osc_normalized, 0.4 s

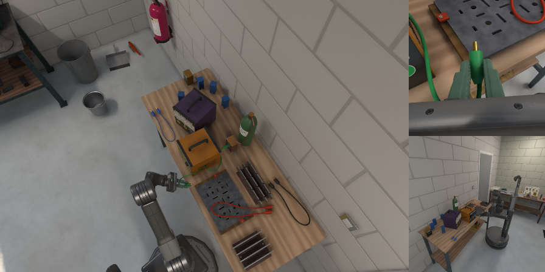R 369 320 82, 63 -59 -50, -64 -76 8, 16. Base. Camera 142 -161 1793, 28 35 -90, 76 -65 -2

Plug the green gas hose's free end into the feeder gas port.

[0.059, 0.268, -0.114, -0.004, 0.003, 0.153, 1.00, 0.000, 0.000, 0.000]
